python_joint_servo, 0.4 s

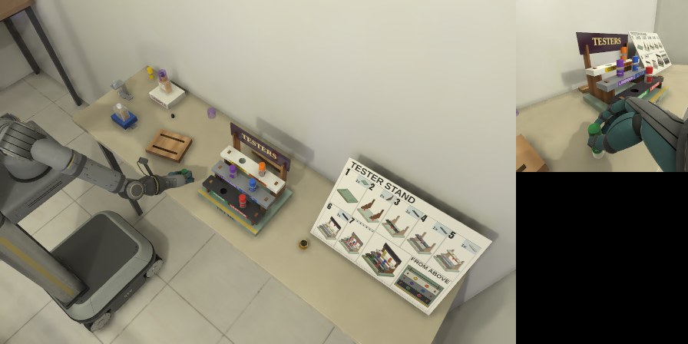R joints 95 51 28 101 84 31 -79, 375 -402 57, 66 39 -64, 50 -87 0, 14, tips 13 26 105, 19 54 104, 3 53 103. Torso joints 583. Base. Camera -44 -1075 1171, 44 35 -83, 63 -77 0
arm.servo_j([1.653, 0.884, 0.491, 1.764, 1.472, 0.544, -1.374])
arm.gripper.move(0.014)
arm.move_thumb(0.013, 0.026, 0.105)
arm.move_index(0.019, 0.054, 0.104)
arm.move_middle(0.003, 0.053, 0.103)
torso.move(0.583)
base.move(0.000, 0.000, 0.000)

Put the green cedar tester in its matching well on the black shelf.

arm.servo_j([1.642, 0.782, 0.481, 1.779, 1.414, 0.567, -1.243])
arm.gripper.move(0.000)
arm.move_thumb(0.013, 0.038, 0.102)
arm.move_index(0.019, 0.050, 0.103)
arm.move_middle(0.003, 0.047, 0.100)
